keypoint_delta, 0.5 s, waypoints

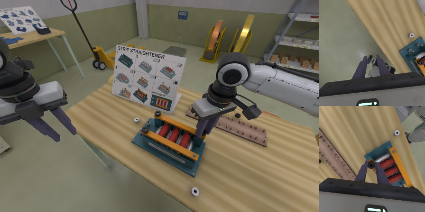R 165 398 251, 0 100 0, -93 0 -36, 30. L -302 340 209, 0 100 0, 85 0 53, 35. Base. Camera 517, 0 72 70, 100 0 0

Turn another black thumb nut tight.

R502500513500499501500499500 L500500500 B500500500
